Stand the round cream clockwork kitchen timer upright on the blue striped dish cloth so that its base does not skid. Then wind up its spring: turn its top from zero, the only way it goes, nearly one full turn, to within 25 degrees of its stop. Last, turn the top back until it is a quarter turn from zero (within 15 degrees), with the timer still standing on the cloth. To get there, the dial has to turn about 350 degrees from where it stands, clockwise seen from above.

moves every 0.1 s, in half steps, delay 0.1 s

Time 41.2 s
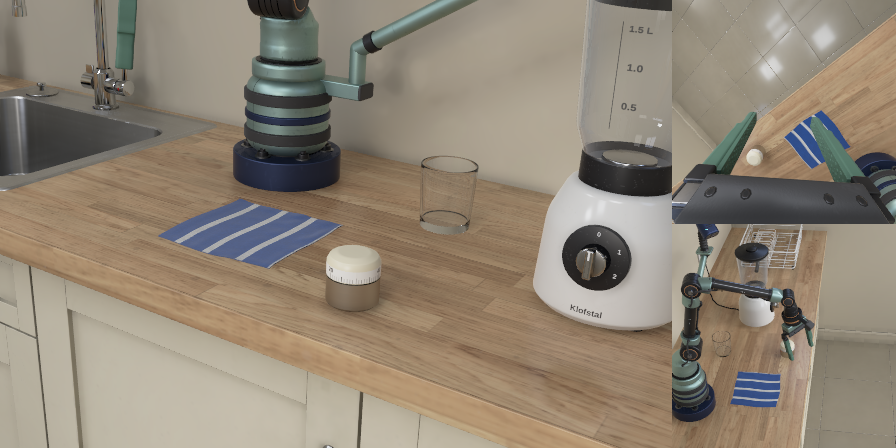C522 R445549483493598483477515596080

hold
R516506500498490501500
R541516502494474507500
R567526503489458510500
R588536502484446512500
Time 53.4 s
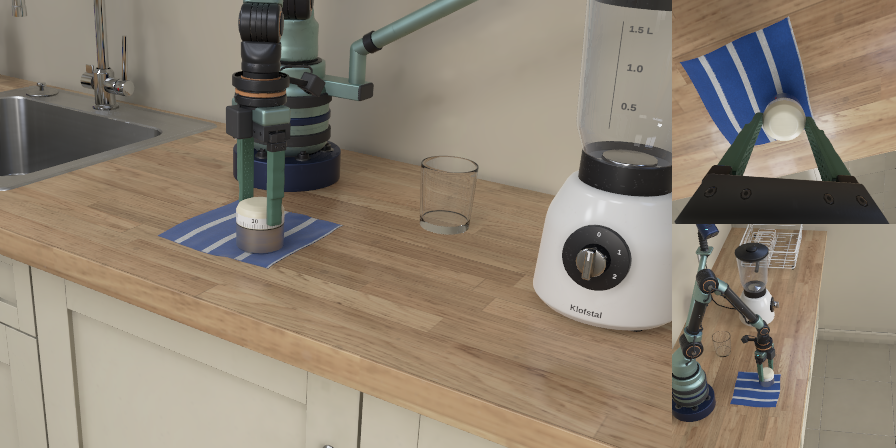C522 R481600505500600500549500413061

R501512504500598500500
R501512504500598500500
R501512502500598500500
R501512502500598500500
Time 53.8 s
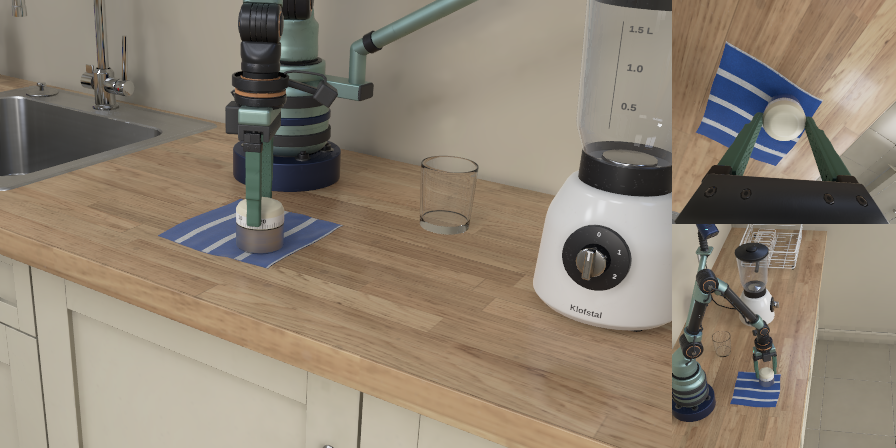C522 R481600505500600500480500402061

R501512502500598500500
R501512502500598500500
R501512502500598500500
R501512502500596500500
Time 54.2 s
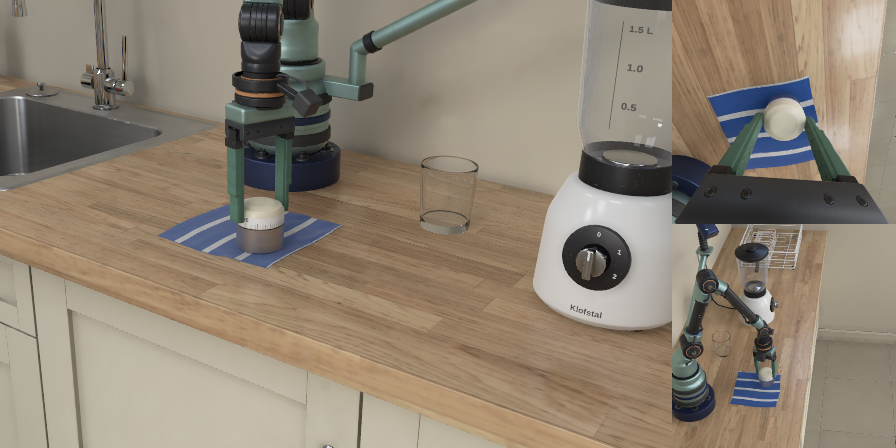C522 R481600505500600500420500440061

R501512502500582500500
R501512502500564500500
R499512502500536500500
hold
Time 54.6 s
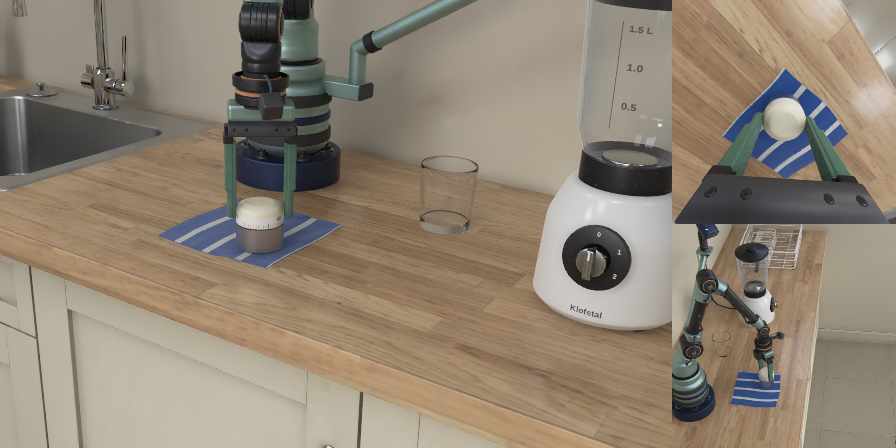C522 R482600505500600500401500490061

R501512502
R501512502500502500500
hold
hold
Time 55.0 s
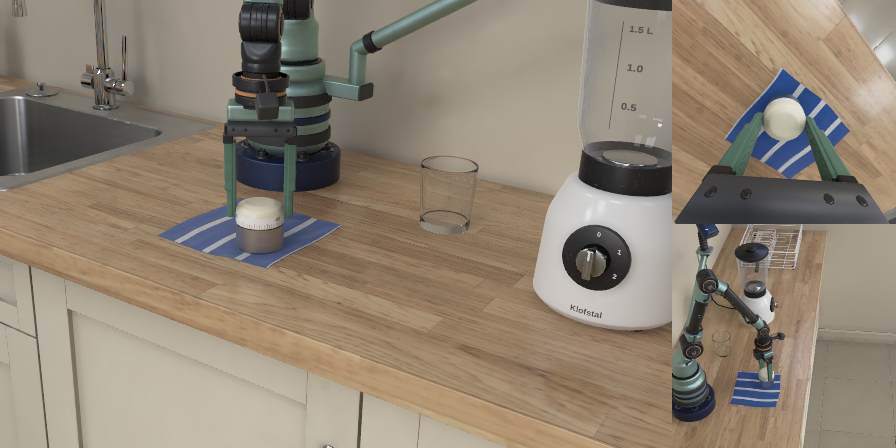C522 R482600505500600500400500492061

R501512502500458500500
R501512502500416500500
R501512502500398500500
R501512502500396500500
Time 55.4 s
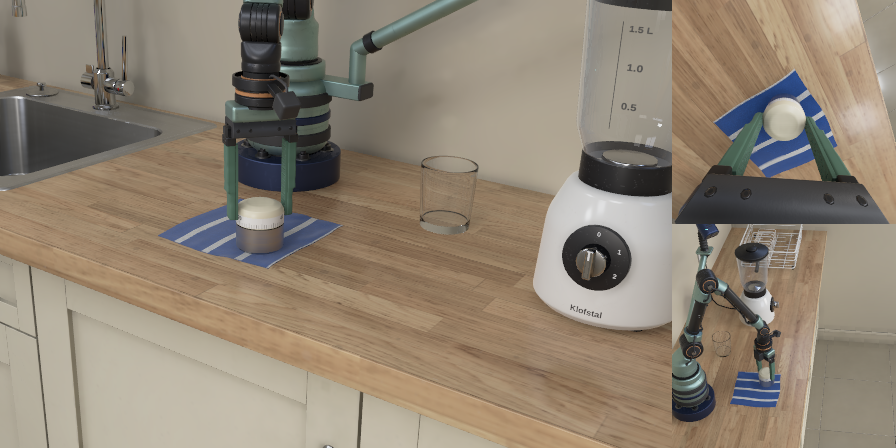C522 R481600505500600500411500455061

R501512502500396500500
R501512502502396501500
R501512502502396501500
R501512502500396500500
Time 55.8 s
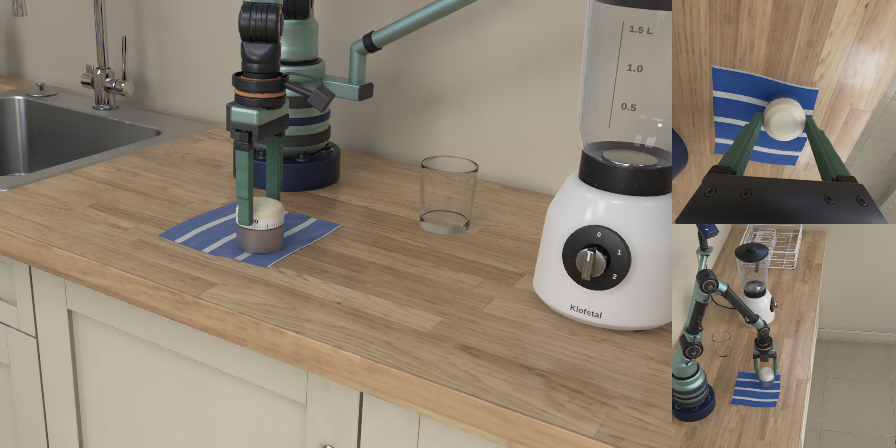C522 R481600505500600500467500406061

R501512504500396500500
R501512504500396500500
R501512504500396500500
R501512504502396501500
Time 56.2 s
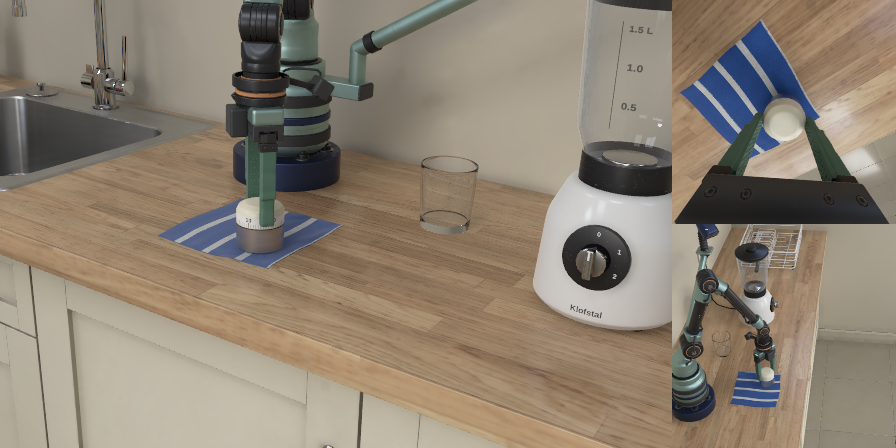C522 R481600505500600499541500409061

R501512504502398501500
R501512504500396500500
R501512504500396500500
R501512504502396501500
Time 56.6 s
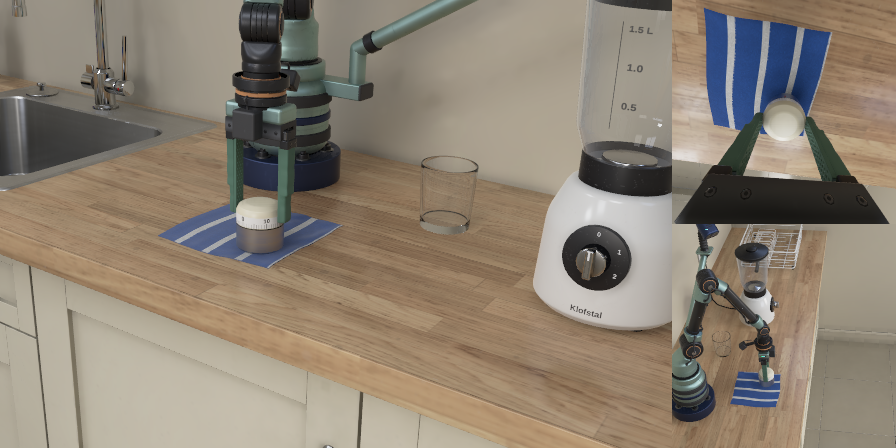C522 R482600505500600499593500463061

R499512504502396501500
R498512506500398500500
R500512506500398500500
R501512504500396500500
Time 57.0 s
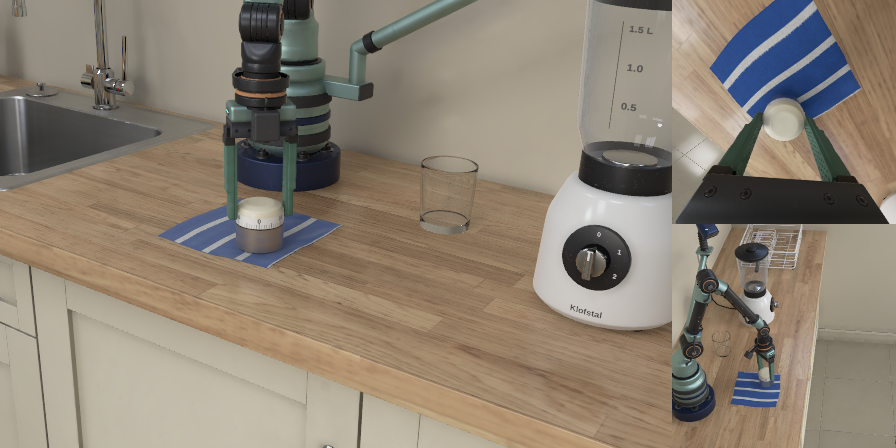C522 R482600505500600500593500536061

R499512504502396501500
R499512504500400500500
R499512504500414500500
R499512504500432500500
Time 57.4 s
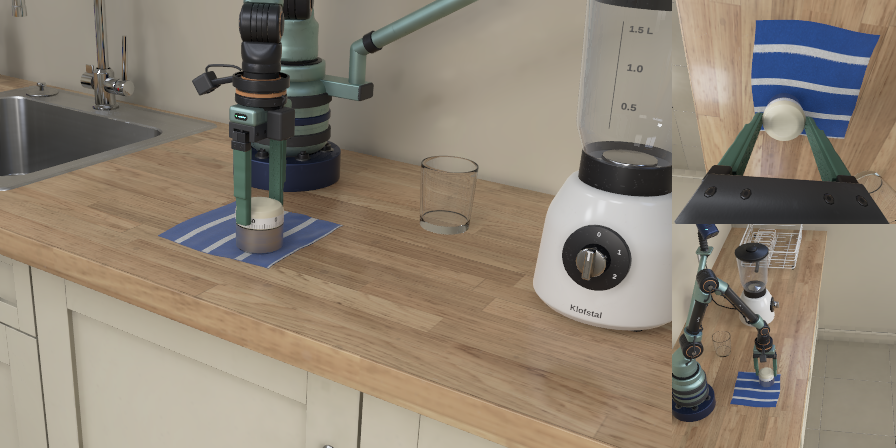C522 R482600505500600500544500590061

R499506502500460500500
R499502502
hold
hold
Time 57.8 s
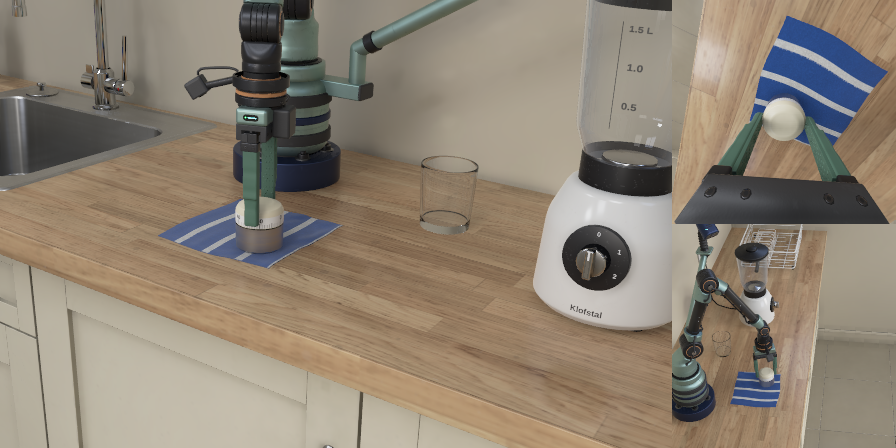C522 R482600505500600500522500598061

R500502500500500500520
hold
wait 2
R500494500
R499472496496500501500
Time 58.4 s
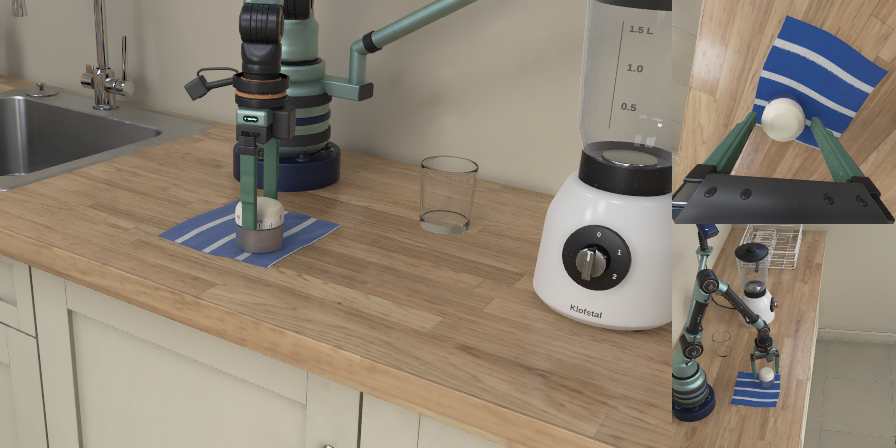C522 R482600505500600500522500598080

R498446491492500500500
R499428479481500501500
R498420467470500503500
R498428460467500502500
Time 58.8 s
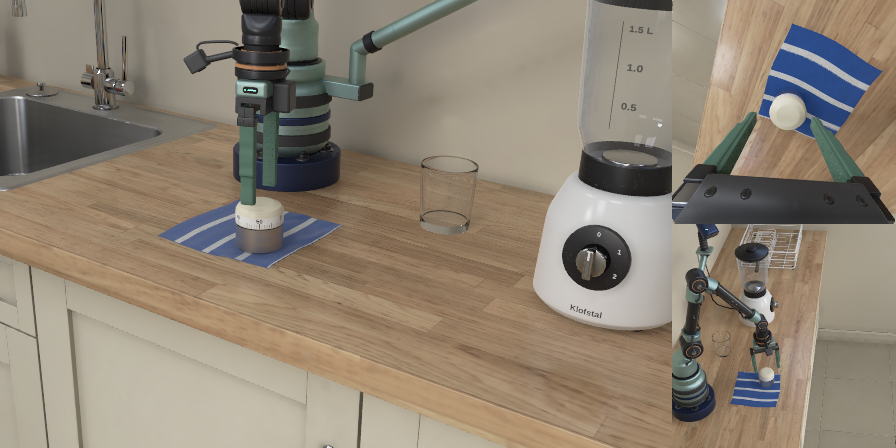C522 R481590503499600492522508597080

R496440460464500503500
R498450460464500503500
R498456460464500503500
R499464465468500502500
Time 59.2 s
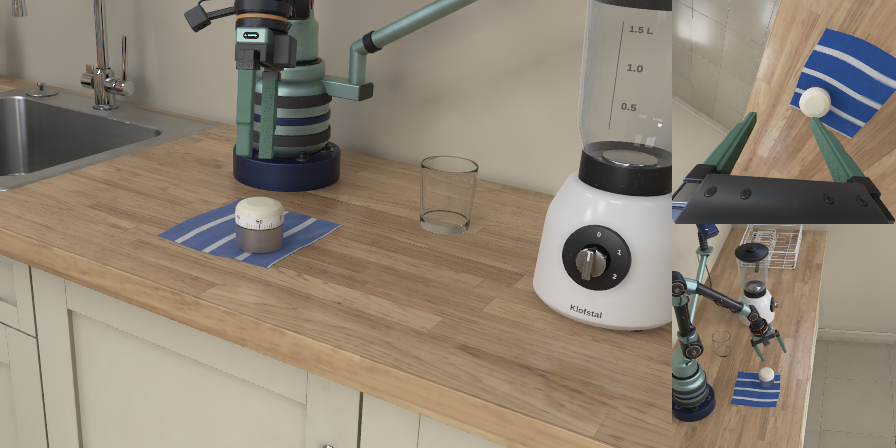C522 R481576494498594466521533592080

R498474475477500502500
R499486487487500501500
hold
hold
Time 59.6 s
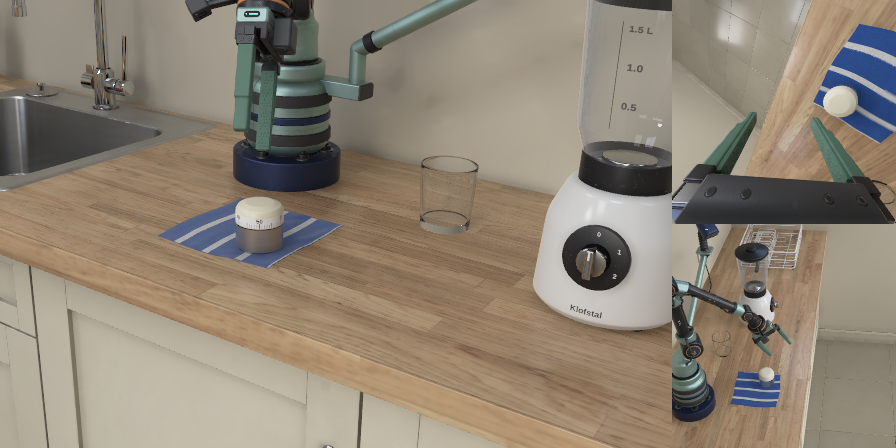C522 R480570489497587450521549584080

R500502500
hold
hold
hold
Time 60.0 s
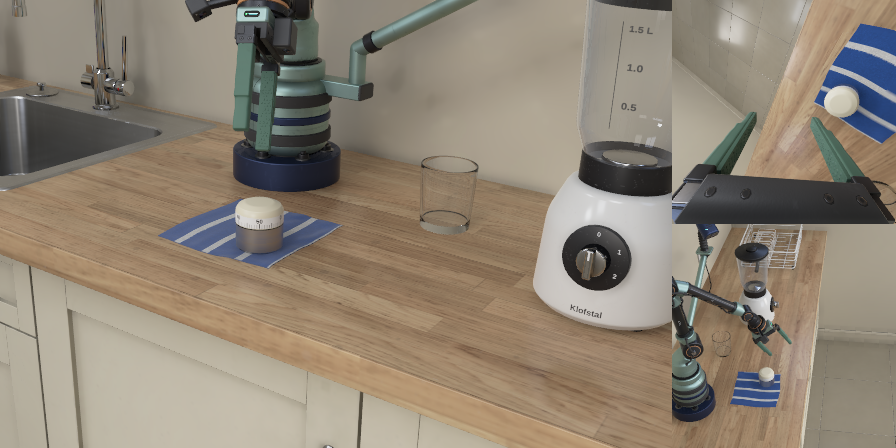C522 R480570489497587450521550584080

hold
hold
hold
hold
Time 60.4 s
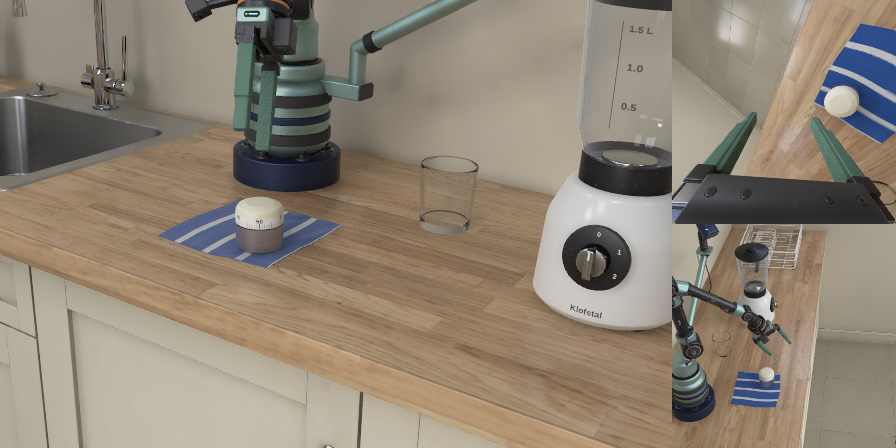C522 R480570489497587450521549584080

hold
hold
hold
hold
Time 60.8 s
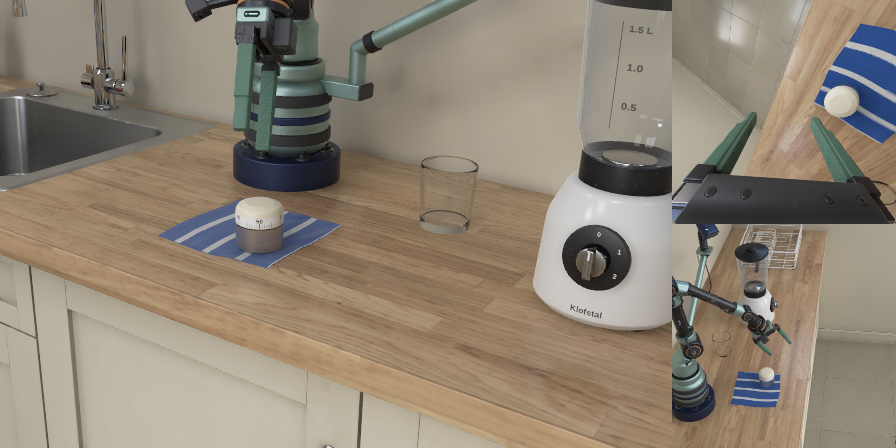C522 R480570489497587450521549584080

done
